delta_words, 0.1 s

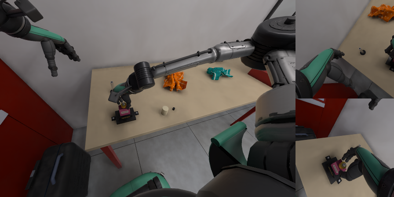R -91 359 301, 0 100 0, -78 0 62, 38, tips 15 20 125, 24 73 126, 6 73 126, -10 40 66, -21 39 59. L -298 203 352, -1 100 0, -16 0 -99, 96, tips 15 12 123, 21 -106 124, 4 -106 125, -13 -107 122, -28 -104 102. Camera 459, 5 72 69, 100 -6 0

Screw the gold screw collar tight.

R left 1 down 1 near 1 tipaway 0 close 11t500506500i500494500m500494500r500500500l501500500 L right 0
